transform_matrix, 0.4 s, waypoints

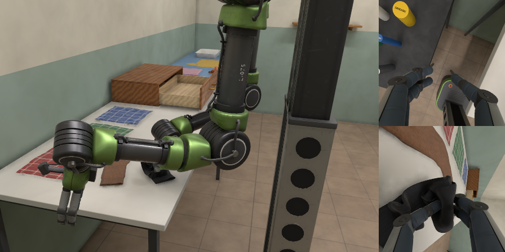R 395 -107 67, 50 -73 -47, 26 -39 88, 6, tips 0 -9 140, 12 15 146, -12 15 147. L 433 374 150, 20 6 -98, 26 -97 0, 34, tips 0 26 145, 12 -25 147, -12 -25 147. Base. Camera 21 938 642, 20 -91 -37, -97 -23 3
right matrix: 0.827 0.263 0.496 0.395 0.562 -0.387 -0.731 -0.107 0.000 0.884 -0.468 0.067; gripper: 0.006; thumb: 0.000 -0.009 0.140; index: 0.012 0.015 0.146; middle: -0.012 0.015 0.147
left matrix: 0.944 0.259 0.203 0.433 0.253 -0.966 0.056 0.374 0.210 -0.001 -0.978 0.150; gripper: 0.034; thumb: 0.000 0.026 0.145; index: 0.012 -0.025 0.147; middle: -0.012 -0.025 0.147
base: 0.000 0.000 0.000

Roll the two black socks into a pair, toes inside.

right matrix: 0.828 0.192 0.528 0.392 0.561 -0.288 -0.776 -0.103 0.003 0.938 -0.346 0.063; gripper: 0.000; thumb: 0.000 0.010 0.130; index: 0.012 -0.008 0.135; middle: -0.012 -0.009 0.135
left matrix: 0.944 0.259 0.203 0.433 0.253 -0.966 0.055 0.373 0.210 -0.001 -0.978 0.150
